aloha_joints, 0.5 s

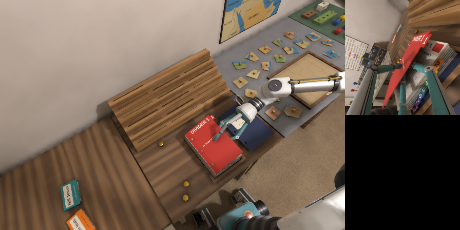R joints 62 60 -82 120 134 -39 103, 400 19 848, -16 92 -34, 4 -34 -94, 1, tips 0 -8 199, 6 4 199, -4 4 199. Torso joints 301. Base. Camera 125 276 1607, 52 -15 -84, -41 -91 -9
[1.090, 1.042, -1.424, 2.101, 2.345, -0.686, 1.800, 0.00, 0.000, -0.008, 0.199, 0.006, 0.004, 0.199, -0.004, 0.004, 0.199, 0.301, 0.000, 0.000, 0.000]

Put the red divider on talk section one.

[1.093, 1.043, -1.426, 2.105, 2.341, -0.682, 1.805, 0.09, 0.000, -0.014, 0.199, 0.012, 0.007, 0.199, -0.014, 0.008, 0.199, 0.301, 0.000, 0.000, 0.000]
